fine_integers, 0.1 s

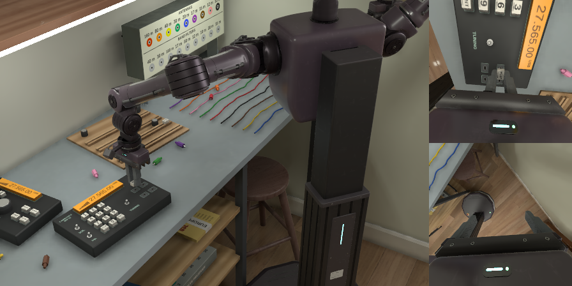R 326 -394 329, 0 0 -100, 0 -100 0, 110. L 97 581 78, -1 0 -100, 84 54 0, 15. Base. Camera -1244 736 1038, 81 -25 -53, -31 -95 -3
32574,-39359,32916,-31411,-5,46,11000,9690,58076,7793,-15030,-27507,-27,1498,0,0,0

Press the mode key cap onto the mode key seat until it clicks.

32577,-39362,32913,-31405,-5,39,11000,9656,58083,7045,-15031,-27508,-25,0,3,-9,-3
